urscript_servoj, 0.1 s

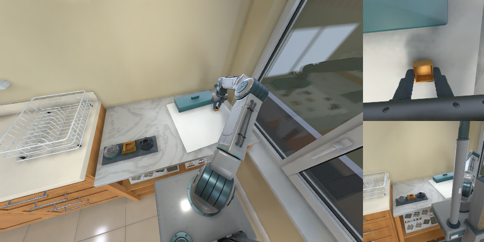R joints 48 63 32 68 -34 58 -18, 614 -338 45, 1 0 -100, 9 -100 0, 33. Torso joints 549. Base. Head -15 51. Camera -3 130 736, 61 -17 -77, -26 -96 0
servoj([0.8395, 1.0945, 0.5658, 1.1883, -0.5979, 1.0121, -0.3055])
rq_move(179)
set_torso([0.549])
set_base([0.000, 0.000, 0.0000])
set_head([-0.2670, 0.8825])

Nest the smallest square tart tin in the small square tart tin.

servoj([0.8407, 1.0863, 0.5682, 1.1890, -0.5943, 1.0193, -0.3073])
rq_move(193)
set_base([0.000, 0.000, 0.0001])
set_head([-0.2657, 0.8818])
